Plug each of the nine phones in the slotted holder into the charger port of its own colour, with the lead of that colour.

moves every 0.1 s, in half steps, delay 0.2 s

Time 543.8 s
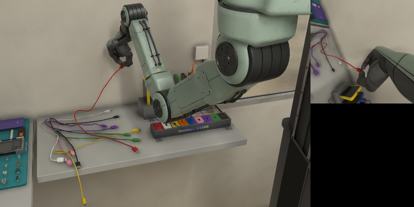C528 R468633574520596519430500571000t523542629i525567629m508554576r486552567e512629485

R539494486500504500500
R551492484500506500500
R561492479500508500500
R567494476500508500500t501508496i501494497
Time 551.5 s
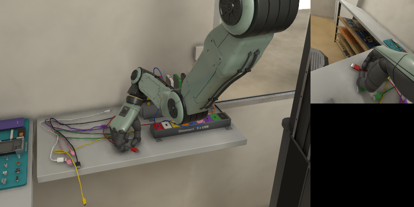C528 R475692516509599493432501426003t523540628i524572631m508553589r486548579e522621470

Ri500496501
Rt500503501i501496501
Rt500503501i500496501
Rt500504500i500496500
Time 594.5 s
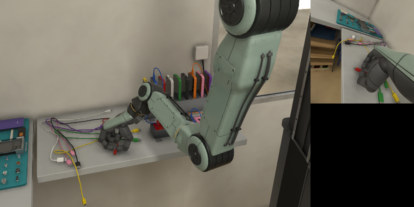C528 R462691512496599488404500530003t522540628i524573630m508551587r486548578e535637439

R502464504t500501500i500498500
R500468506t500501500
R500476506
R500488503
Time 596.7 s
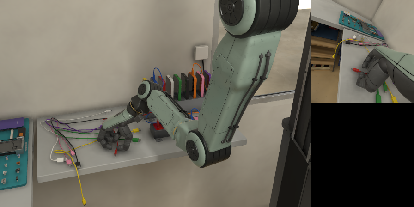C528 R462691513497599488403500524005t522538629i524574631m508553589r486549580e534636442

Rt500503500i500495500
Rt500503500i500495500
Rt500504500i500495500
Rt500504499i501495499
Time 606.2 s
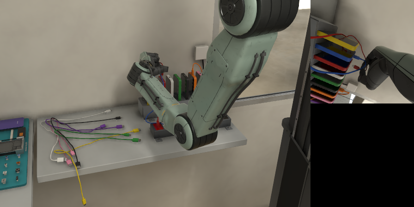C528 R507640587575521563437495577000t522549629i525562631m508554576r486552567e527631454

hold
hold
R500506500500512500500
R499512501500522500500
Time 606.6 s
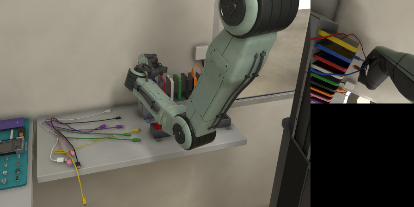C528 R506640587577516562438495578000t522549629i525562631m508554576r486552567e526631454

R496510502
R499510501499504499500
R501508499
R501508499
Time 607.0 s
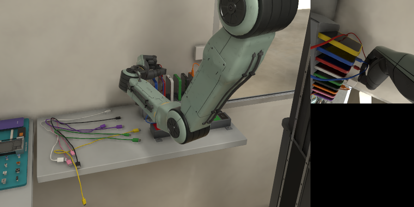C528 R506642587582516555446495584000t522549629i525562631m508554576r486552567e522628457

R501510499
R500512500500500500500
hold
hold
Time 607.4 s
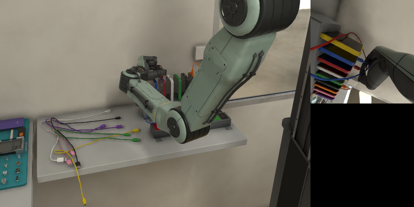C528 R507643586583515554446495584000t522549629i525562631m508554576r486552567e522628458

R500508500
hold
hold
hold
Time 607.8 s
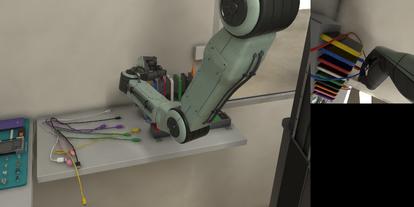C528 R507643587583515554446495584000t522549629i525562631m508554576r486552567e522628458

R500514500
R501518499
R501520499
R500522500
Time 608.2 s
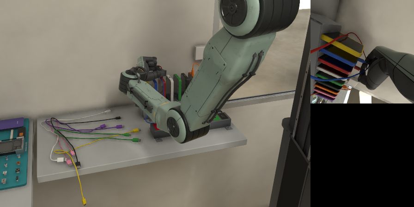C528 R506643587583515554446494584000t522549629i525562631m508554576r486552567e522628458

R500518500
hold
hold
R500516500
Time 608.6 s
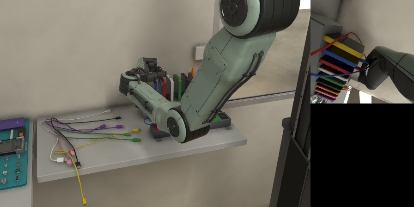C528 R507644587583515554446494584000t522549629i525562631m508554576r486552567e522628458

Ri507473477
R500508500t504520486i505481485m500500502r500499503
R501500499500500500500t501504495i501498495m500499505r500499506
R501500499t500492500i499511500m500497510r500497511
R500500500t500489500i498513500m499499511r500498509
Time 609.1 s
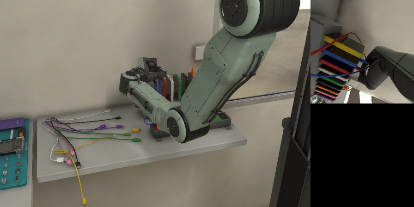C528 R506644587583516554446494584000t522549629i525562631m508554576r486551568e522628458

R499498499t500489501i498512501m499500510r500499506
R496492496t500494501i499506501m499502507r500500503
R488488492t500499501m500501505
R479486487t500501500m500500501
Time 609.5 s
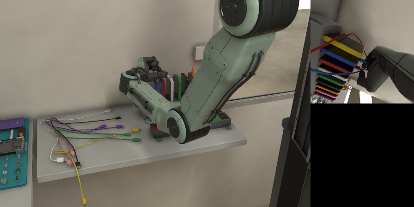C528 R506644586583516554446494584004t522539628i524574630m508552588r486549579e522628457

R469480483498502506500m500500499
R460474478494504513500m500500498
R453468477491504522500i500499500m500500498
R449466476486506531500i500498500
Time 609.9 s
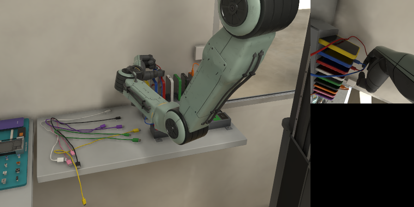C528 R502640584582518554446494584007t522538629i524576631m508553591r486549580e520628457

R445466481483508541500
R448474486479510548500
R453486490476510554500
R456500493475510558500
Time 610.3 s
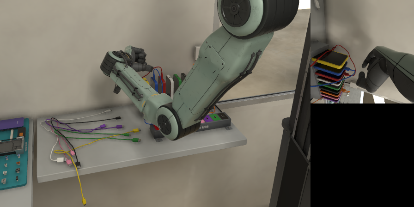C528 R491634578578541547452491587006t522538628i524575631m508552590r486549580e514625459

R463516494475512558500
R468530493474512557500
R473544495475510558500
R477552496475510558500
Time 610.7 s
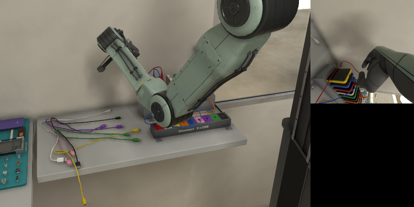C528 R480636576555577531464489593006t522538628i524574631m508552589r486549580e511620466

R484556497475510555500
R487554497478510552500
R489548498481508545500
R491538498485506535500
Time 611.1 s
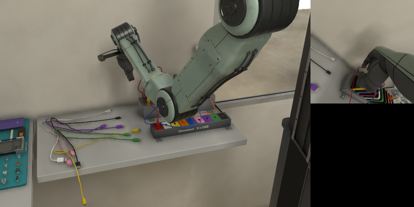C528 R472648574518598511475494597006t522538628i524574631m508552589r486549580e516619470

R494526498492504525500
R496516499495504514500
R499508499498502509500
hold
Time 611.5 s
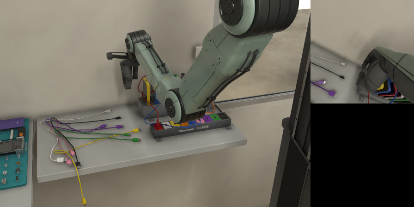C528 R469656573491600499481500598006t522538628i524574631m508552589r486549580e521621470

R501502501500500500500
R500500500
R500500500
R500508500e500508500
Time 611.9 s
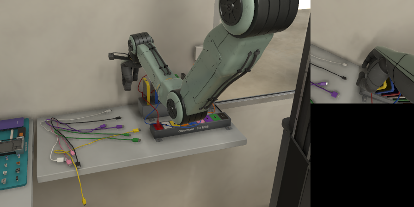C528 R469657573488599498482500598006t522538628i524574631m508552589r486549580e522621470

R500522500e500522500
R501538499e500536500
R500548500e501542499
R500550500e501542499
